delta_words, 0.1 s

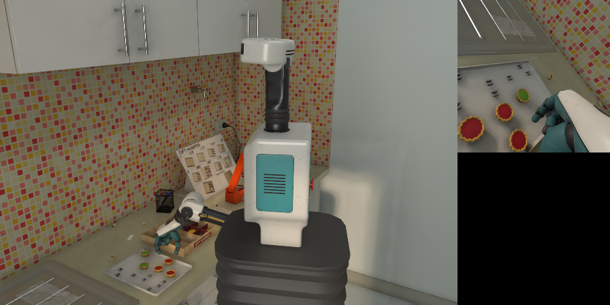R -250 802 1343, 0 100 0, -100 0 5, 30, tips 15 16 124, 15 77 125, 7 43 74, -10 40 66, -21 39 60. Base. Camera 860, -1 29 96, 100 2 0

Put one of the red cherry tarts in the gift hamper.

R right 1 down 20 away 1 tipaway 0 open 1t500500500i500500500m500500500r500500500l500500500 B500500500
